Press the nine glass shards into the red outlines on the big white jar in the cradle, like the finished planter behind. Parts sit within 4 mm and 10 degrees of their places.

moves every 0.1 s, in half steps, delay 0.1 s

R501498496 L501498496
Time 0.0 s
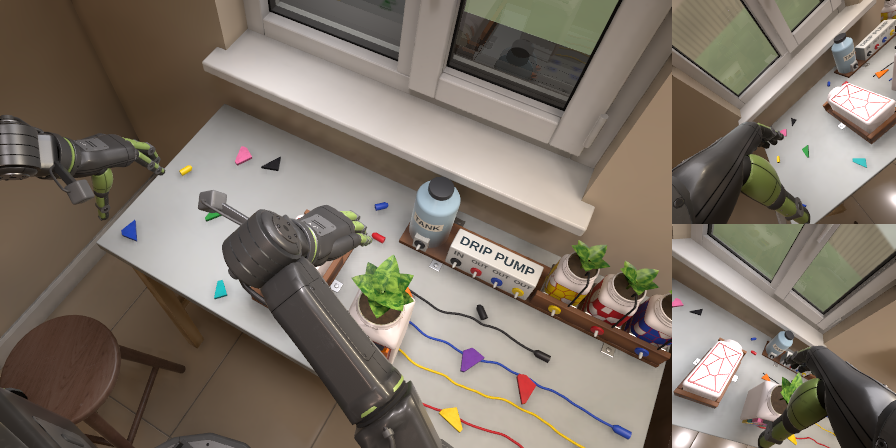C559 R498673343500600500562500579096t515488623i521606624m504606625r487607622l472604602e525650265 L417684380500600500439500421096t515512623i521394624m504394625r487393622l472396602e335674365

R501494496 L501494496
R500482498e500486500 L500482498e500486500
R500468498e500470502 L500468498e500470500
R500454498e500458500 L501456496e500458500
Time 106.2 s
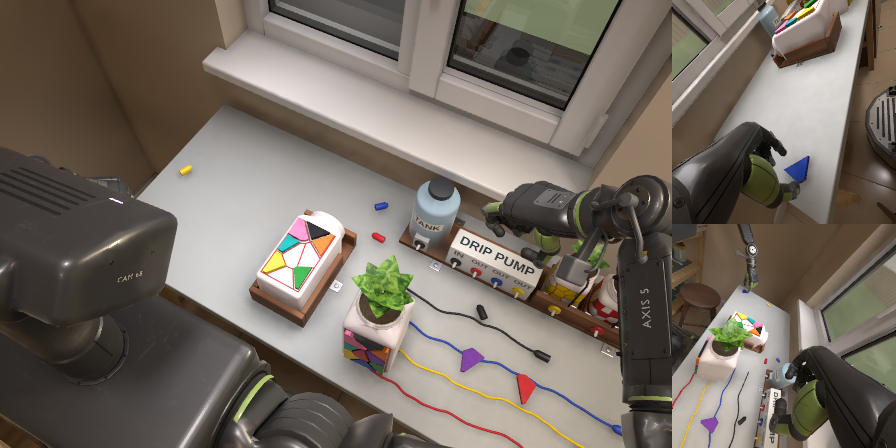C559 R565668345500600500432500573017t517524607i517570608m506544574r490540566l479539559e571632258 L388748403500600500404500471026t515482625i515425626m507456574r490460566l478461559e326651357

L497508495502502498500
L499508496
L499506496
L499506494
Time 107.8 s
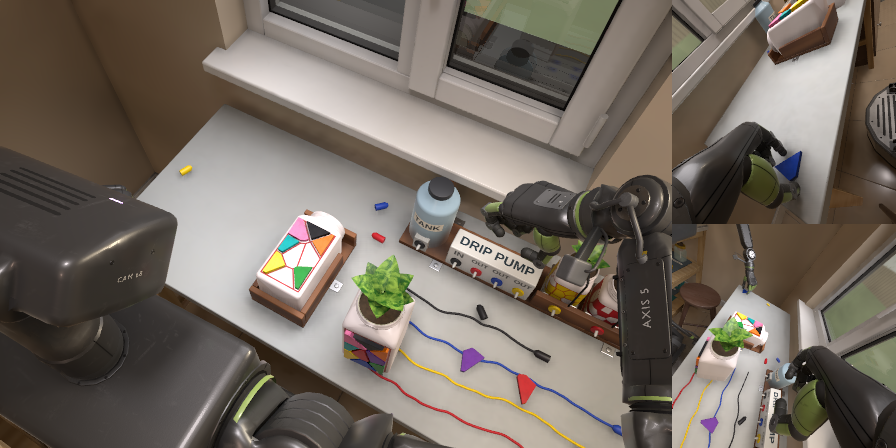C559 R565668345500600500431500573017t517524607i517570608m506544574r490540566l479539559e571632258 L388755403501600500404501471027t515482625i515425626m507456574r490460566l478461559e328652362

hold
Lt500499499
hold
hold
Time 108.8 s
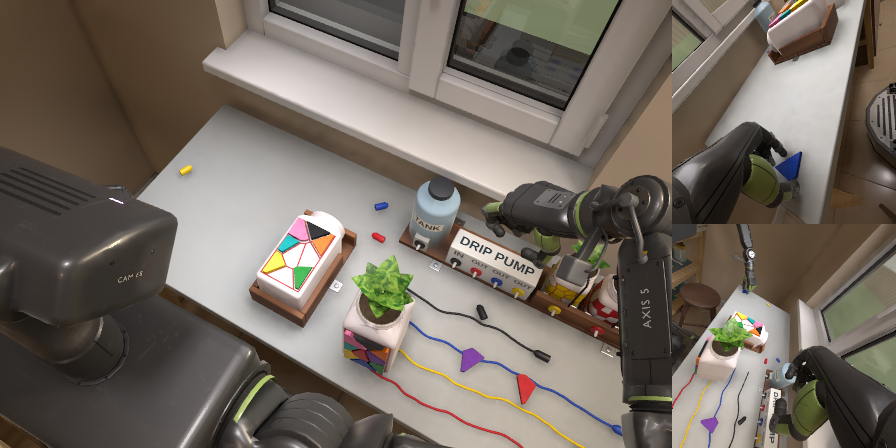C559 R565668345500600500432500573017t517524607i517570608m506544574r490540566l479539559e571632258 L388755403501600501404501471022t515479625i515428626m507456574r490460566l478461559e328652362

Lt500494500
Li500505500
Lt500498499i500503499
Lt500497499i500505499m500500499r500500499l501500499
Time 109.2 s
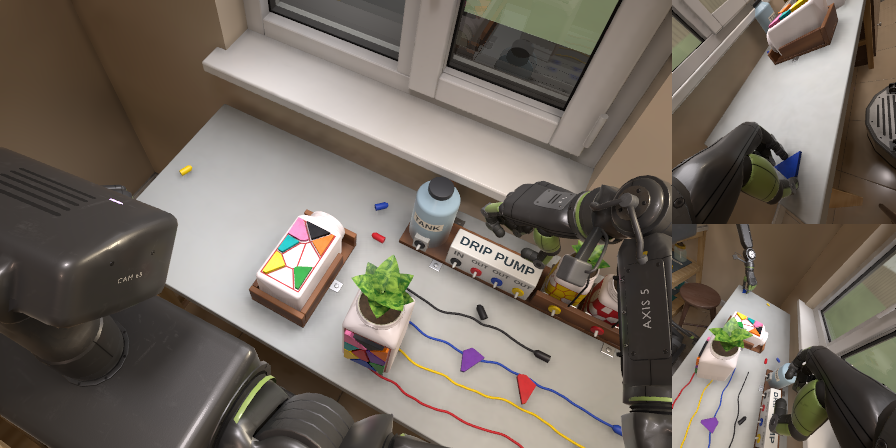C559 R565668345500600500431500573017t517524607i517570608m506544574r490540566l479539559e571632258 L388755403501600501404501471016t515476625i515433626m507456574r490460566l478461559e328652362

Lm500500498r500499498l501500498
Lm500500497
Li501504499r500499498
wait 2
L498486500
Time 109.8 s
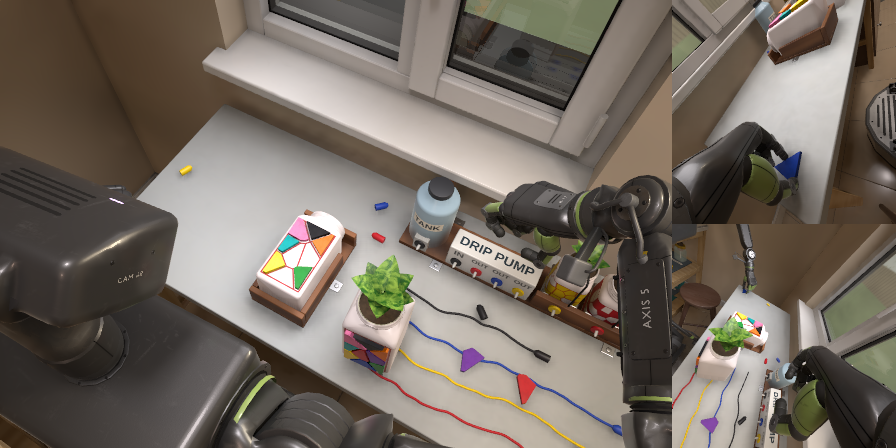C559 R565668345500600500432500573017t517524607i517570608m506544574r490540566l479539559e571632258 L388755403501600501404501471016t515476625i515433626m507456571r490459563l479461557e328652362

L500470498
L506446497500506498500
L517428492500512498500
L534416484500524500500
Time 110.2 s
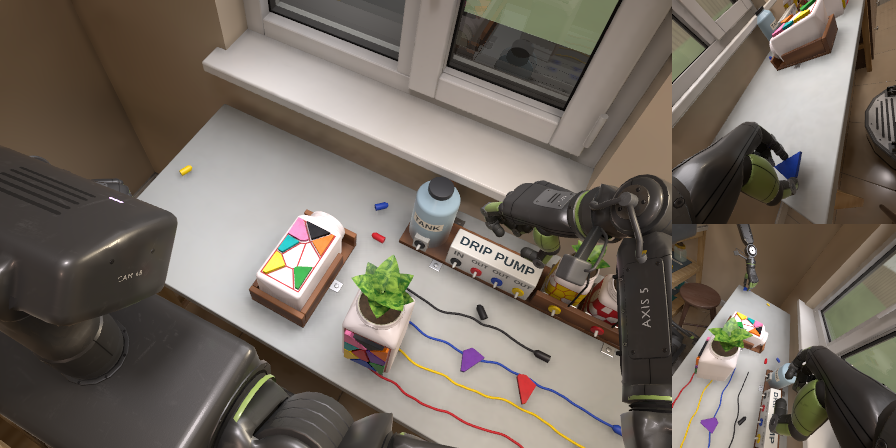C559 R565668345500600500431500573017t517524607i517570608m506544574r490540566l479539559e571632258 L389747403502600501403502474016t515476625i515434626m507456571r490459563l479461557e326651358

L552414477500536500500
L564422472500548500500
L575434470500556500500
L581446467498560500500
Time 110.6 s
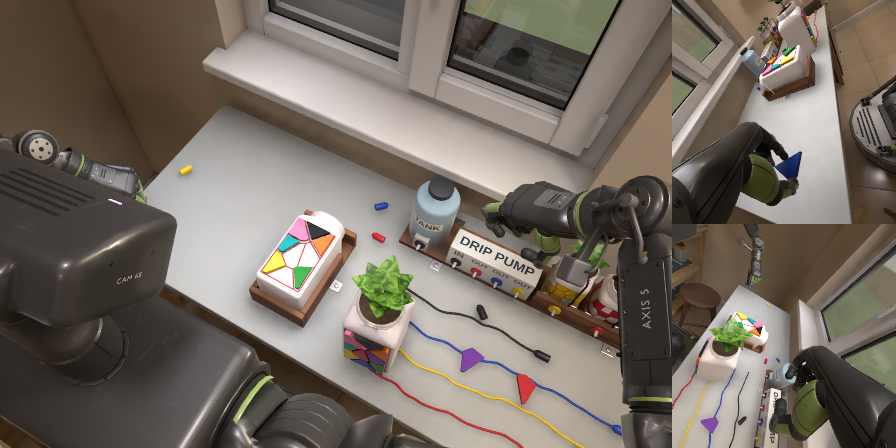C559 R565668345500600500432500573017t517524607i517570608m506544574r490540566l479539559e571632258 L400730397501600501400501503016t515476625i515434626m507456571r490459563l479461557e325650355

L584454463498560500500
L584462463498562500500
L586468461498564500500
L586474461500564498500
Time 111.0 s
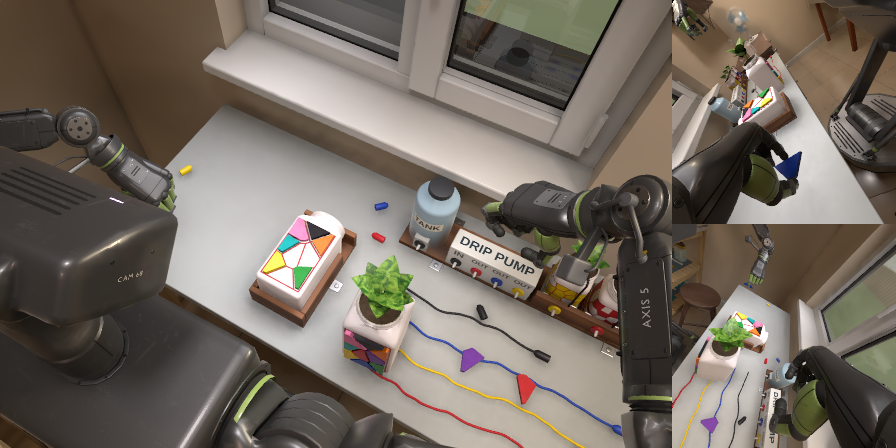C559 R565668345500600500431500573017t517524607i517570608m506544574r490540566l479539559e571632258 L418721390501600500412501547016t515476625i515434626m507456571r490459563l479461557e333650370

L586478461500562498500
L586482461498562500500
L586484461498564500500
L586488459500564498500
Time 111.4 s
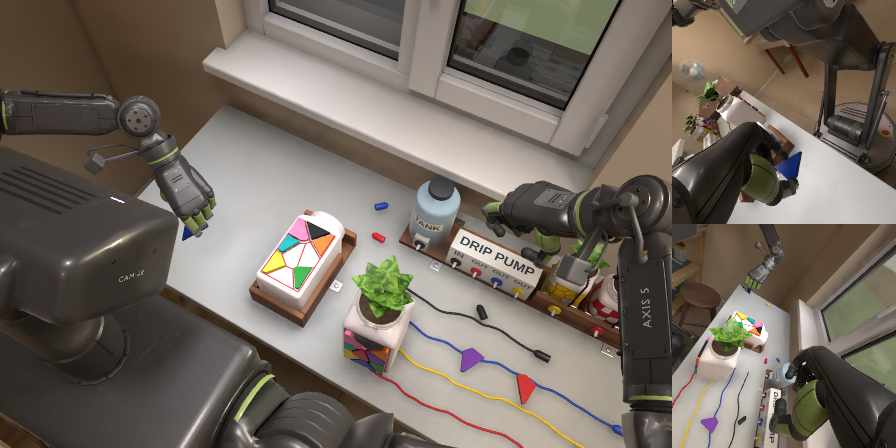C559 R565668345500600500431500573017t517524607i517570608m506544574r490540566l479539559e571632258 L436717382501600499443501582016t515476625i515434626m507456571r490459563l479461557e351651388

L586492459500564498500e632506556
L586496459500564500500e645504546
L584498461500564500500e645504532
L584504461500564498500e649508516
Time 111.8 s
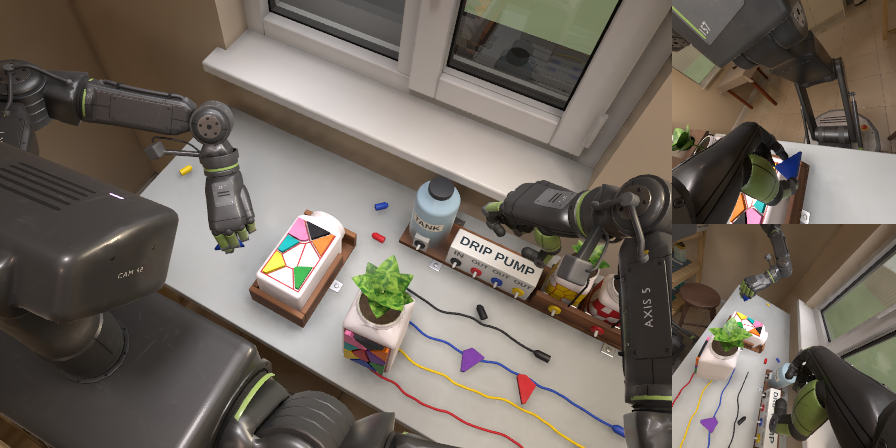C559 R565668345500600500431500573017t517524607i517570608m506544574r490540566l479539559e571631258 L455716374500600499488501599016t515476625i515434626m507456571r490459563l479461557e379652401

L584506461500564498500
L574512464502558498500
L565518468500550498500
L547522478500536500500
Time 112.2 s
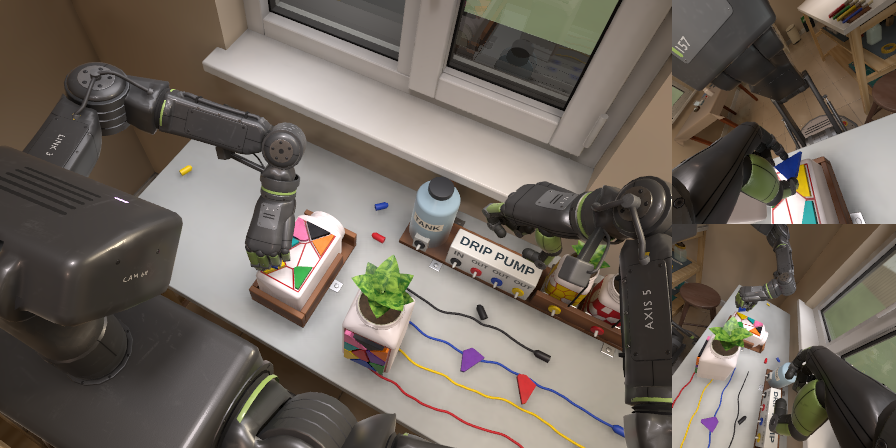C559 R566668345500600500432499573017t517524607i517570608m506544574r490540566l479539559e571632258 L473718366500600499533501595016t515476625i515434626m507456571r490459563l479461557e410654402

L528524486500524500500
L511522493502512498500
L501516496
L496508499
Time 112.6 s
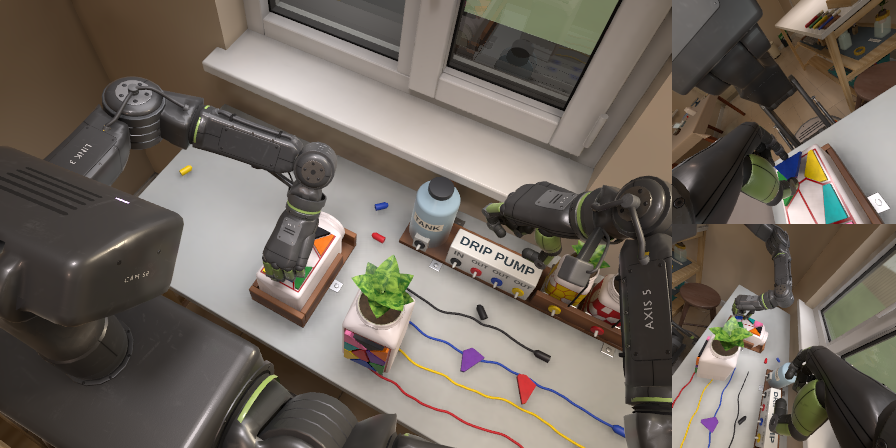C559 R566668345500600500432500573017t517524607i517570608m506544574r490540566l479539559e571632258 L479723363500600499547501588016t515476625i515434626m507456571r490459563l479461557e423658398

L496502499
L498498500500500500500e506494499
hold
L498498500
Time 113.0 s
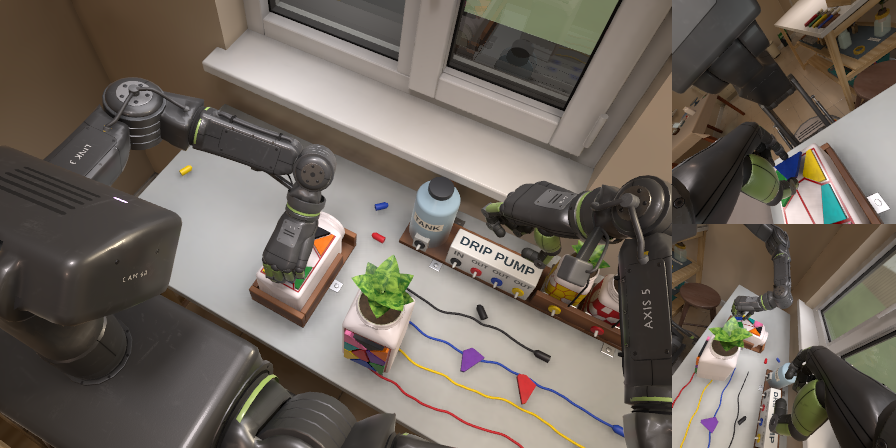C559 R566668345500600500431500573017t517524607i517570608m506544574r490540566l479539559e571632258 L479724364500600499547501588016t515476625i515434626m507456571r490459563l479461557e423658398

hold
hold
L494498499
hold
Lt501496499i500503499r500500499l500500499
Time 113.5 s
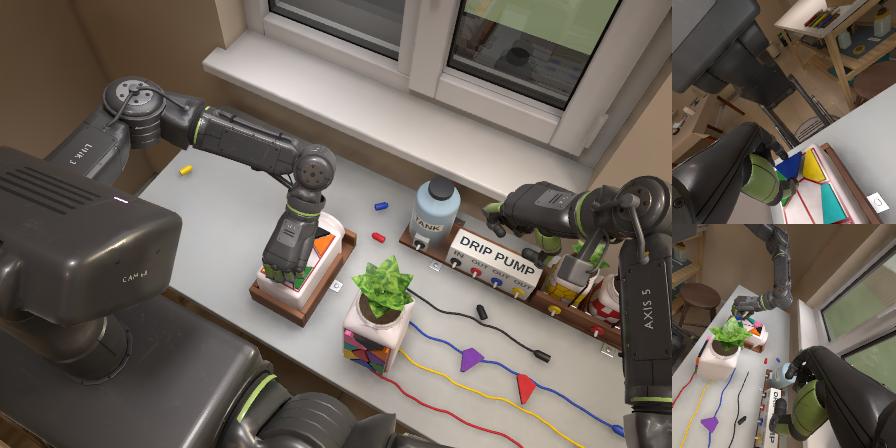C559 R566668345500600500432500573017t517524607i517570608m506544574r490540566l479539559e571632258 L478724364500600499547501588016t515476625i515434626m507456571r490459563l479461557e423658398

hold
hold
hold
L496500497
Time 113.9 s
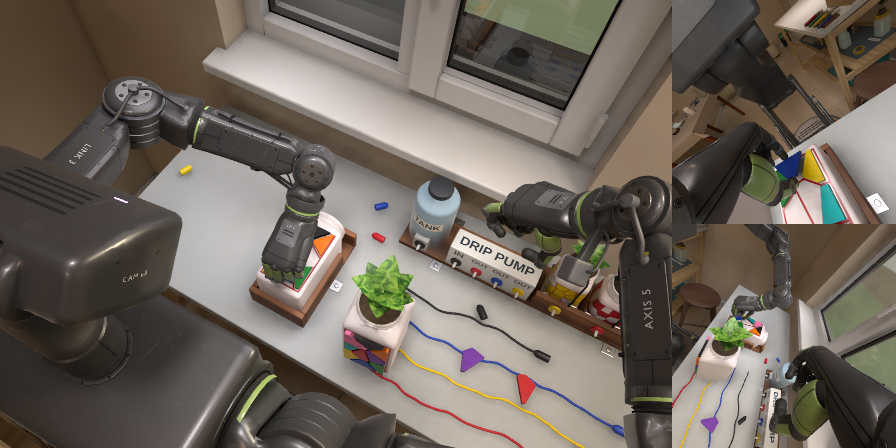C559 R566668345500600500431499573017t517524607i517570608m506544574r490540566l479539559e571632258 L478724364500600499547501588016t515476624i515433625m507456571r490459562l479461556e423658398

L496502497500498500500
L494504497498496500500
L496506499
L498508500500500500500
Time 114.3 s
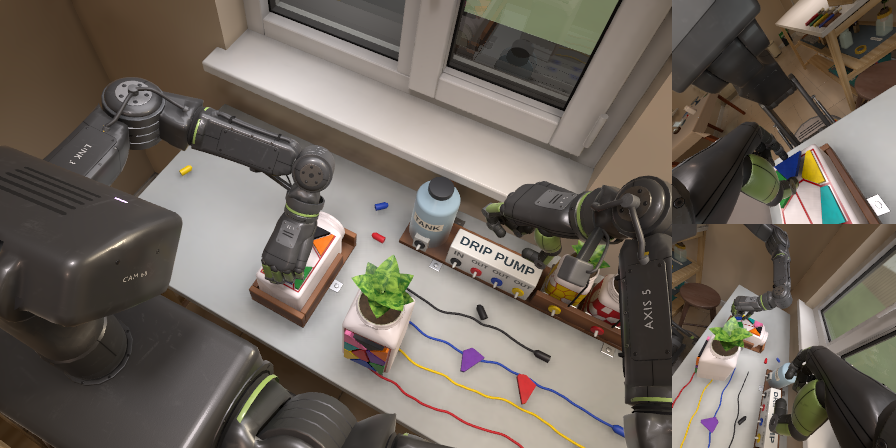C559 R566668345500600500432499573017t517524607i517570608m506544574r490540566l479539559e571632258 L478725363500600499546501589016t515476624i515433625m507456571r490459562l479461556e422659398

L498510498
L496508497
hold
hold
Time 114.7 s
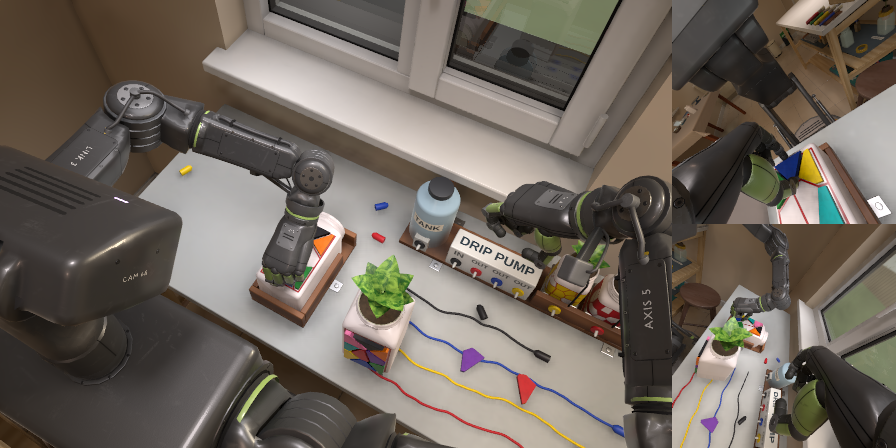C559 R566668345500600500431499573017t517524607i517570608m506544574r490540566l479539559e571632258 L478727363500600498546502589016t515476624i515433625m507456571r490459562l479461556e423660398

hold
L498498500
L498500502
hold
L498502500
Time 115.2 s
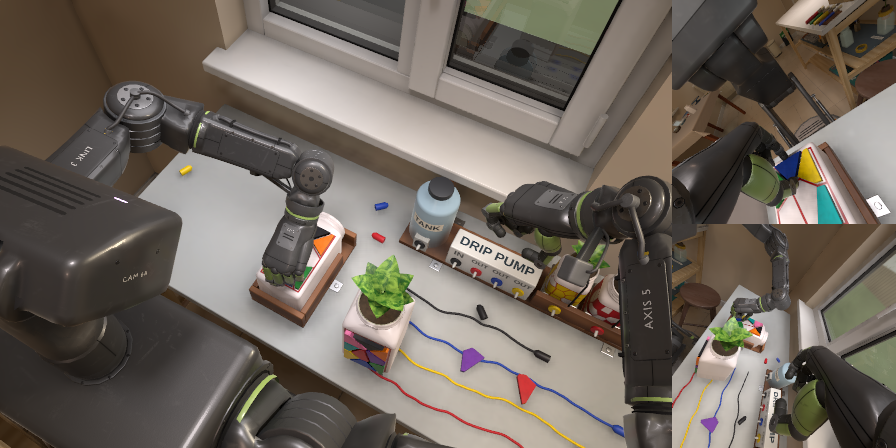C559 R566668345500600500431499573017t517524607i517570608m506544574r490540566l479539559e571632258 L478727363500600498546501589016t515476624i515433625m507456571r490459562l479461556e423660398

L498504500
L498504498
L498498500
L496498499
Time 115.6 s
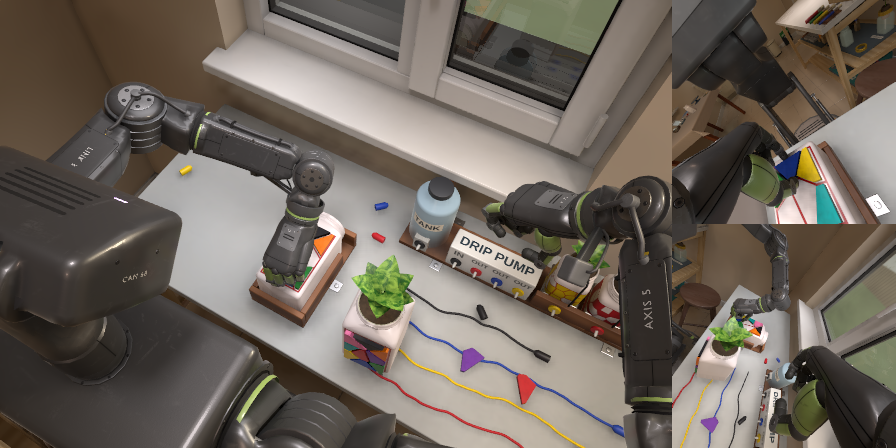C559 R566668345500600500431499573017t517524607i517570608m506544574r490540566l479539559e571632258 L478728364500600499546501589016t516476624i515433625m507456571r490459562l479461556e423661398

hold
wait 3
Lt499497500
L498498498t500499500i500501500
Lt500501500i500499500
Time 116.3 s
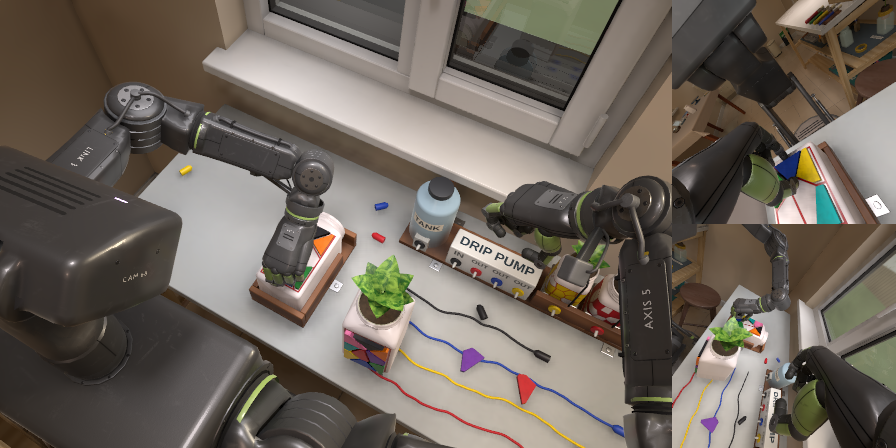C559 R566668345500600500431500573017t517524607i517570608m506544574r490540566l479539559e571632258 L478728364500600499546501589016t516476624i515433625m507456571r490459562l479461556e423661398

Lt500503500i500497500
Lt500504500i500496500
hold
hold
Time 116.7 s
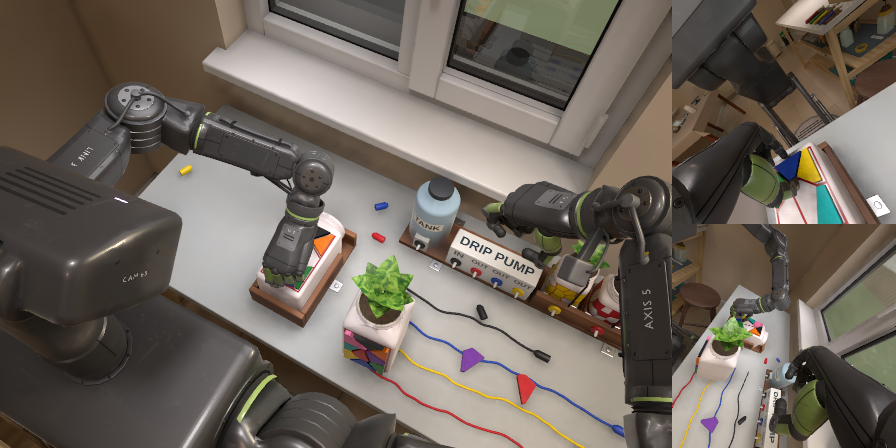C559 R566668345500600500431499573017t517524607i517570608m506544574r490540566l479539559e571632258 L478728363500600499546501589021t515479624i515430625m507456571r490459562l479461556e423661398

hold
R498498498t500496500i500504500 L496496499
R503508492500496500500 L496486499
R510520485500494500500 L496470501t500499500i500499500m500500501r500500501l500500501
R519536476500490500500 L486456512500492500500m500500502r500500502l500500502
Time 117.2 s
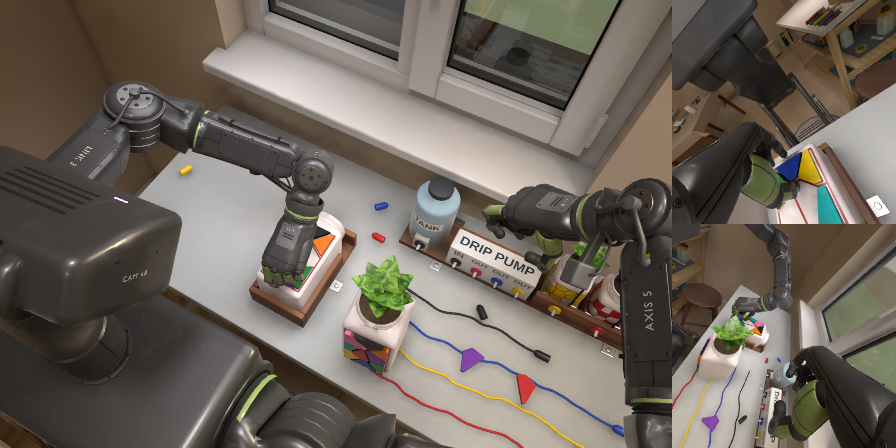C559 R566670344499600500430500572022t517521607i517573608m506544574r490540566l479539559e571633258 L478726363500600498546502589023t515480624i515429626m507456571r490459562l479461556e422660398

R529552468500484500500 L472448528502480500500m500500503
R538574459500478500500 L451448552500466500500r500500502l500500502e422470522
R545590454500476498500 L436452570500454500500e396470520
R545598452500476498500 L426462581500446500500r500501501e383476512
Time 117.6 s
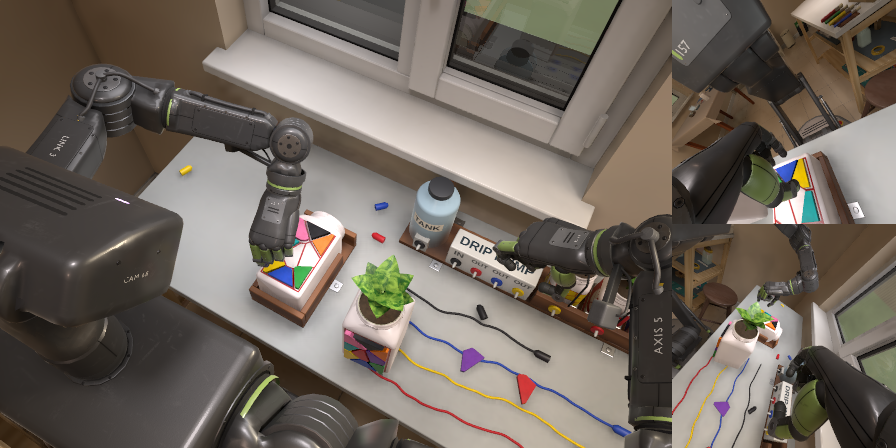C559 R574683337499600500422499562023t517521607i517574608m506544574r490540566l479539559e572637255 L471715372500600499529501596022t515479624i515428626m507456573r490459565l479461559e412655401

R545602454500476498500 L424468583500446500500m499500501e383480502
R542604455500476498500e506524513 L424472581500446500500e390480495
R540608459500478500500e507528521 L424474581502446500500
R537610463500480500500 L424478581502444500500
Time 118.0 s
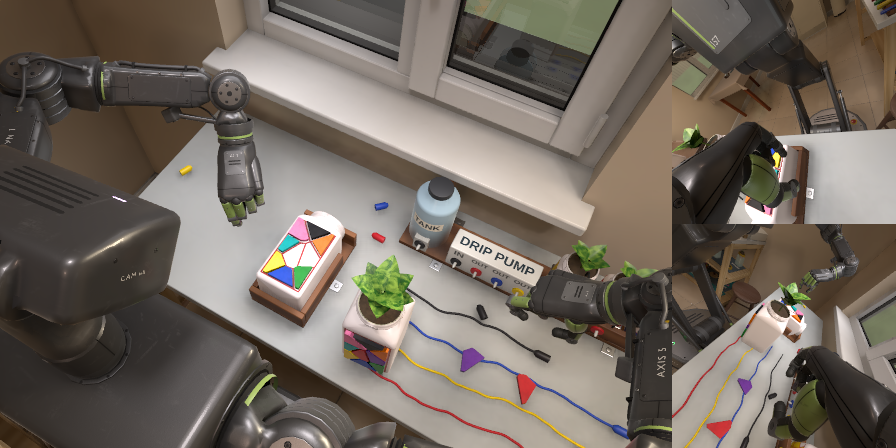C559 R584706327500600500412500547023t517521607i517574608m506544574r490540566l479539559e572642255 L455709389501600499488501599022t515479624i515427626m506456574r491460566l479461559e386650402

R533610468500482498500 L424480583500444500500
R526612471500486498500 L424482583500446502500
R522614475500488498500 L424482583502446502500
R517610480500490498500 L429484575502450500500e445488474
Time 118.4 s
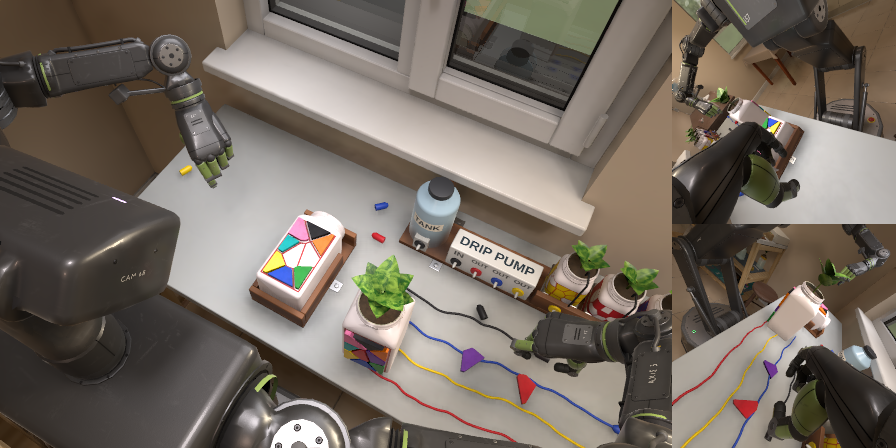C559 R591730320499600500407500537023t517521607i517574608m506544574r490540566l479539559e574648263 L439705407500600500449500586022t515479624i515427626m506456574r491460566l479461559e367648397

R510598487500492498500 L438486566502456500500r500500501
R505578493 L451488552500464500500
R503556496 L463492537500474500500
R500528498 L479496519502486500500
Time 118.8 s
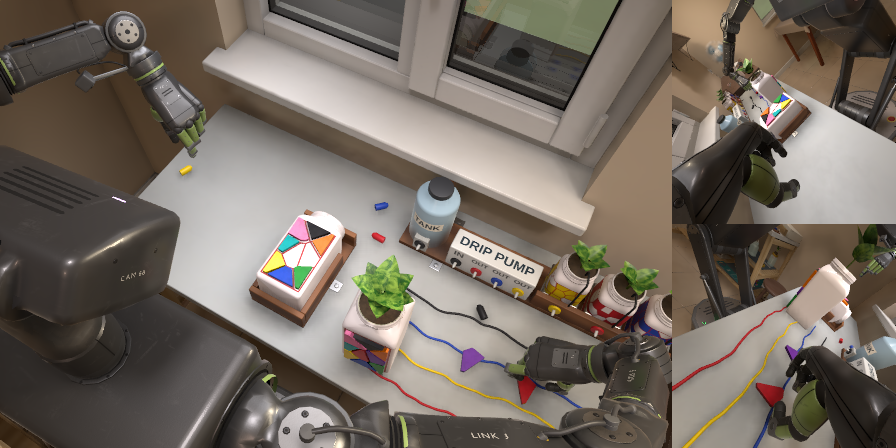C559 R593750318500600499405500532023t517521607i517574608m506544574r490540566l479539559e574658273 L428702420501600500426501567022t515479624i515427626m506456574r491460566l479461559e356647391

R498508500
L498498500
hold
hold
R498500498
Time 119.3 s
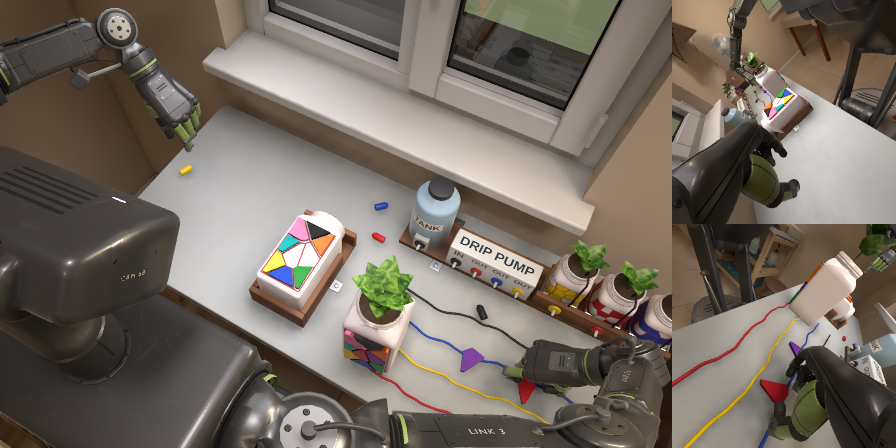C559 R593753318500600500405500532023t517521607i517574608m506544574r490540566l479539559e574660275 L426702422500600501423500564022t515479624i515427626m506456574r491460566l479461559e355647390

R498504498
R499506496502500500500
R499506496
R499506496
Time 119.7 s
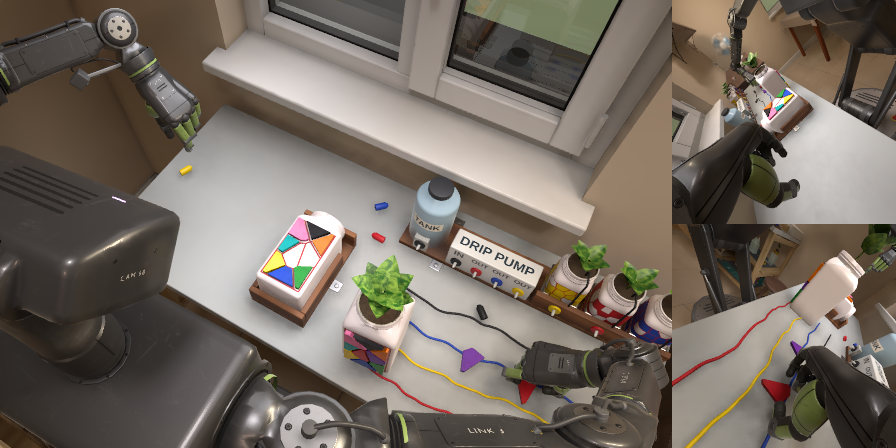C559 R593754318500600500405500532023t517521607i517574608m506544574r490540566l479539559e573661276 L426702422500600501423500564022t515479624i515427626m506456574r491460566l479461559e355647390

R496506497
R496506497
R498506498
R498506498
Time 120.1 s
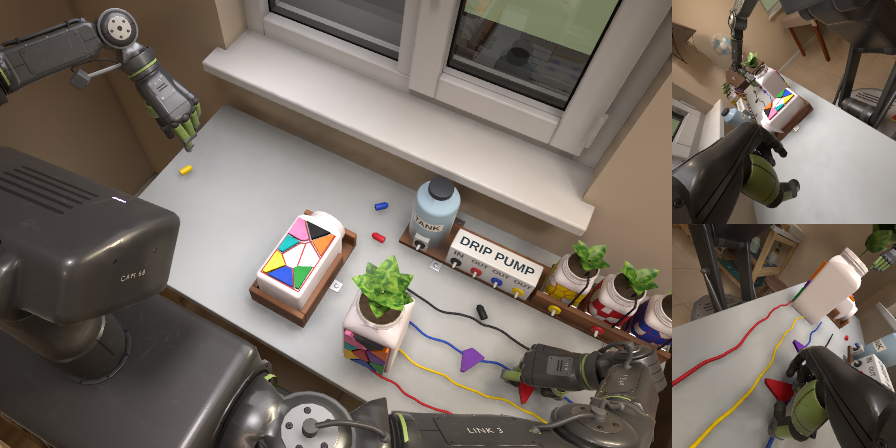C559 R593756317500600500405500532023t517521607i517574608m506544574r490540566l479539559e573662276 L426702422500600501423500564022t515479624i515427626m506456574r491460566l479461559e355647390

R496506499
R498508502
R498508502
R498506502
